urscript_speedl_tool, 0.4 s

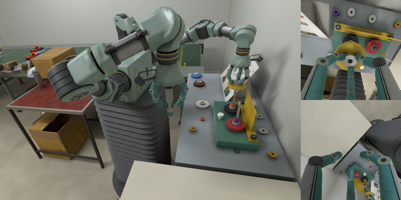R 29 333 475, 0 100 0, 6 0 100, 52, tips 0 -34 146, 30 17 146, -29 17 146. L 415 482 863, 0 100 0, 45 0 -89, 28, tips 0 21 147, 20 -12 146, -18 -11 145. Base. Camera 736, -5 54 84, 100 10 0

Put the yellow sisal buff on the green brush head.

speedl(in_tool([0.000, 0.000, 0.000, 0.00, 0.00, 0.00]), a=5) # right
rq_move(163) # right
set_thumb([0.000, 0.000, 0.000]) # right
set_index([0.000, 0.000, 0.000]) # right
set_middle([0.000, 0.000, 0.000]) # right
speedl(in_tool([0.002, 0.000, 0.096, 0.00, 0.01, 0.00]), a=5) # left
rq_move(231) # left
set_thumb([0.000, 0.000, 0.000]) # left
set_index([0.000, 0.000, 0.000]) # left
set_middle([0.000, 0.000, 0.000]) # left
set_base([0.000, 0.000, 0.000])
